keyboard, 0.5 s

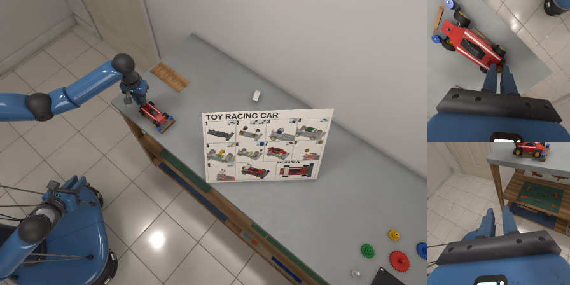R -491 903 286, 11 58 81, 99 0 -13, 20. L -323 943 643, 1 100 0, -98 1 21, 14. Base. Camera 1002, -2 90 43, 100 2 0

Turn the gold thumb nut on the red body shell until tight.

L> d1 e25 x7
